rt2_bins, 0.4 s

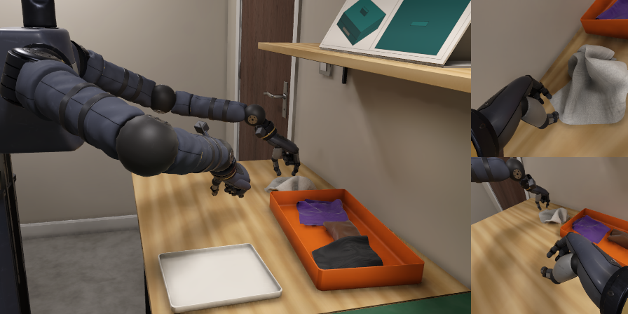R 470 -57 92, -25 56 -79, 92 40 0, 12, tips 15 27 124, 15 66 126, 7 43 74, -10 40 66, -22 39 60. L 742 227 35, 7 7 -100, -97 25 -5, 19, tips 15 -23 124, 15 -71 126, 6 -44 74, -10 -41 66, -22 -39 60. Base. Camera 265 -1173 520, 20 94 -28, 98 -20 2

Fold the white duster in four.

0 128 128 128 128 128 128 223 128 128 128 128 128 128 128 128 128 128 128 128 128 128 128 126 130 129 115 135 165 203 128 128 128 128 128 128 128 128 128 128 128 128 128 128 128 128 128 128
